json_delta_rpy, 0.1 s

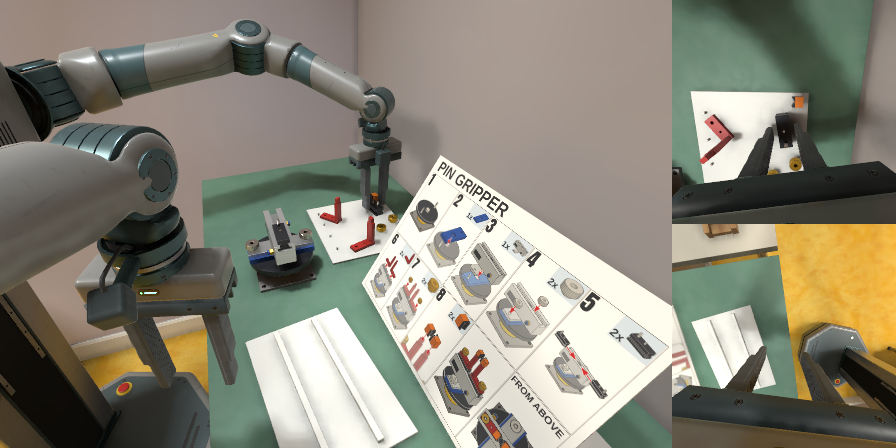R 486 -218 148, 0 1 -100, -100 -5 0, 64. L 734 380 33, 0 0 -100, 88 48 0, 38. Base. Camera 666 -472 519, -4 84 -55, 100 2 -3

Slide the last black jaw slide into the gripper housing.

{"left": {"position": {"x": 0.0, "y": -0.5, "z": -0.1}, "grip": 0.00}}
